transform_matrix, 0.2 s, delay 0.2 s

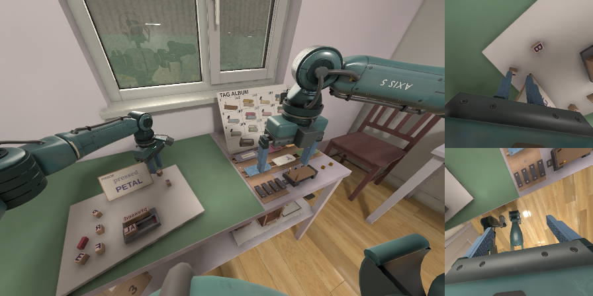R 346 -231 251, 0 0 -100, 0 -100 0, 110. L 611 140 71, -1 0 -100, -87 49 1, 29. Base. Camera 114 -20 498, 78 -19 -59, -23 -97 0
right matrix: 1.000 0.000 0.000 0.346 0.000 -1.000 0.001 -0.231 0.000 -0.001 -1.000 0.251; gripper: 0.110
left matrix: -0.489 -0.872 -0.010 0.611 -0.873 0.489 0.002 0.140 0.003 0.010 -1.000 0.071; gripper: 0.029
base: 0.000 0.000 0.000

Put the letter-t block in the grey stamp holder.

left matrix: -0.511 -0.860 0.000 0.626 -0.860 0.511 0.008 0.137 -0.007 0.004 -1.000 0.060
